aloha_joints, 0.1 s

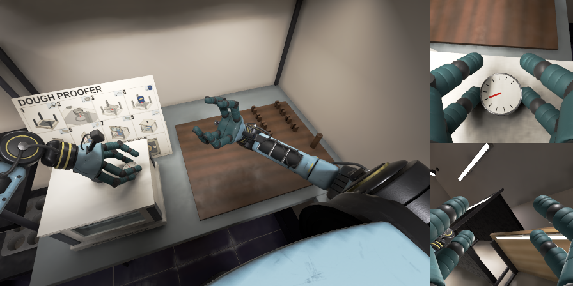R joints 5 41 -21 90 0 89 96, 401 -200 338, -3 66 75, 40 -68 61, 57, tips 18 -37 131, 19 36 131, -19 36 131, -19 -36 131. L joints 49 28 -52 87 -86 75 -150, 482 -2 194, -14 -73 -67, -98 19 0, 31, tips 19 24 131, 19 -24 131, -19 -26 131, -19 25 131. Torso joints 866. Base. Head -32 52. Camera 118 -40 659, 53 -32 -79, -52 -85 0
[0.860, 0.496, -0.908, 1.513, -1.501, 1.306, -2.616, 0.28, 0.019, 0.024, 0.131, 0.019, -0.024, 0.131, -0.019, -0.026, 0.131, -0.019, 0.025, 0.131, 0.086, 0.711, -0.367, 1.562, 0.003, 1.546, 1.668, 0.51, 0.018, -0.037, 0.131, 0.019, 0.036, 0.131, -0.019, 0.036, 0.131, -0.019, -0.036, 0.131, 0.866, 0.000, 0.000, 0.000, -0.551, 0.901]

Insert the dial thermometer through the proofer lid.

[0.859, 0.497, -0.908, 1.515, -1.501, 1.306, -2.615, 0.31, 0.019, 0.027, 0.131, 0.019, -0.027, 0.131, -0.019, 0.011, 0.114, -0.019, -0.009, 0.115, 0.086, 0.711, -0.367, 1.563, 0.003, 1.546, 1.668, 0.51, 0.018, -0.036, 0.131, 0.019, 0.036, 0.130, -0.019, 0.036, 0.131, -0.019, -0.036, 0.131, 0.866, 0.000, 0.000, 0.000, -0.549, 0.901]
